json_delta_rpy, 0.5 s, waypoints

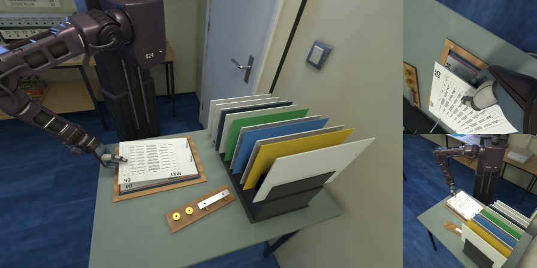R 234 -317 63, 81 57 -13, -1 -21 -98, 11, tips 13 29 104, 18 53 105, 4 52 105, -11 50 102, -23 51 92. Base. Camera 703 -518 660, -39 61 -70, 81 59 6

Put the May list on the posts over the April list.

{"arm": {"position": {"x": -35.2, "y": -44.9, "z": 9.5}, "rotation": {"roll": -6.9, "pitch": 2.6, "yaw": 1.0}, "grip": 0.18, "thumb": {"thumb_x": -0.1, "thumb_y": -2.6, "thumb_z": -0.4}, "index": {"index_x": -1.0, "index_y": -0.8, "index_z": 0.2}, "middle": {"middle_x": 0.0, "middle_y": 1.3, "middle_z": -0.2}, "ring": {"ring_x": 1.0, "ring_y": 2.4, "ring_z": -0.6}, "little": {"little_x": 0.1, "little_y": 3.8, "little_z": -0.1}}, "base": {"forward": 0.0, "left": 0.1, "turn_left": 0.0}}
